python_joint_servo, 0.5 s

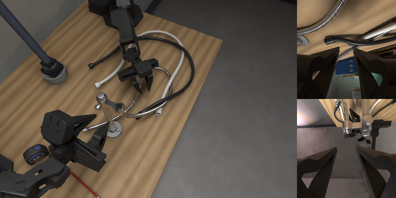R joints 17 0 99 69 68 -93, 410 -177 305, 4 92 -38, -100 4 -3, 38. L joints 54 20 97 -21 33 31, 404 65 86, 46 -30 -83, 60 80 5, 27. Camera 602 -308 781, -21 44 -87, 89 46 1
right.servo_j([0.298, 0.001, 1.724, 1.213, 1.194, -1.619])
right.gripper.move(0.038)
left.servo_j([0.943, 0.344, 1.693, -0.370, 0.584, 0.533])
left.gripper.move(0.027)

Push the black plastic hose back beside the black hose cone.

left.servo_j([1.075, 0.507, 1.618, -0.721, 0.577, 1.088])
